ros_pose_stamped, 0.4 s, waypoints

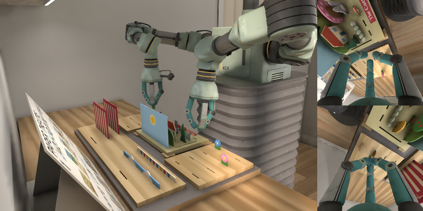R 385 -182 116, 1 -1 -100, 100 0 1, 1, tips 0 -10 147, 7 4 146, -6 5 147. L 379 121 102, 16 -1 -99, -99 0 -16, 14, tips 0 15 146, 13 -8 146, -13 -8 147. Base. Camera 878 735 408, -47 -83 -28, -86 50 -4
right_pose: {position: {x: 0.3855, y: -0.1821, z: 0.1162}, orientation: {x: 0.707, y: 0.707, z: 0.003, w: 0.007}}
right_gripper: {position: 0.0015}
right_thumb: {thumb_x: 0.0000, thumb_y: -0.0104, thumb_z: 0.1467}
right_index: {index_x: 0.0065, index_y: 0.0044, index_z: 0.1464}
right_middle: {middle_x: -0.0065, middle_y: 0.0045, middle_z: 0.1466}
left_pose: {position: {x: 0.3786, y: 0.1208, z: 0.1024}, orientation: {x: -0.703, y: 0.706, z: -0.059, w: 0.054}}
left_gripper: {position: 0.0145}
left_thumb: {thumb_x: 0.0000, thumb_y: 0.0151, thumb_z: 0.1461}
left_index: {index_x: 0.0128, index_y: -0.0079, index_z: 0.1464}
left_middle: {middle_x: -0.0134, middle_y: -0.0079, middle_z: 0.1469}
base: {forward: 0.0000, left: 0.0000, turn_left: 0.000}

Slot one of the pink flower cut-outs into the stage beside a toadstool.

right_pose: {position: {x: 0.3699, y: -0.0796, z: 0.1099}, orientation: {x: 0.707, y: 0.707, z: 0.008, w: 0.010}}
right_gripper: {position: 0.0000}
right_thumb: {thumb_x: 0.0000, thumb_y: -0.0042, thumb_z: 0.1433}
right_index: {index_x: 0.0009, index_y: 0.0006, index_z: 0.1427}
right_middle: {middle_x: 0.0005, middle_y: -0.0006, middle_z: 0.1425}
left_pose: {position: {x: 0.4018, y: 0.2281, z: 0.0998}, orientation: {x: -0.708, y: 0.706, z: -0.013, w: 0.012}}
left_gripper: {position: 0.0144}
left_thumb: {thumb_x: 0.0000, thumb_y: 0.0151, thumb_z: 0.1462}
left_index: {index_x: 0.0135, index_y: -0.0079, index_z: 0.1465}
left_middle: {middle_x: -0.0135, middle_y: -0.0078, middle_z: 0.1465}
base: {forward: 0.0000, left: -0.0001, turn_left: -0.001}
